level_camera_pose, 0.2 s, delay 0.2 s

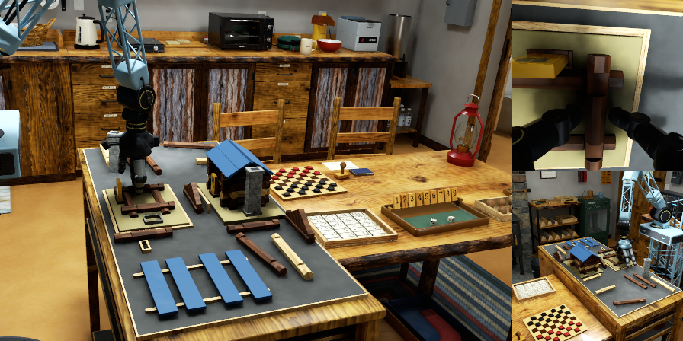R -322 649 1521, -2 100 7, -37 -7 93, 28, tips 0 -29 175, 30 108 171, 0 22 178, -30 95 176. Camera 1564, 2 36 93, 100 -7 0
R420662630498600507463493593028t500500500i500500500m500500500r500500500

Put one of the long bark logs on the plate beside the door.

R425647626499600506471494596035t500499501i500511491m500505500r500524485
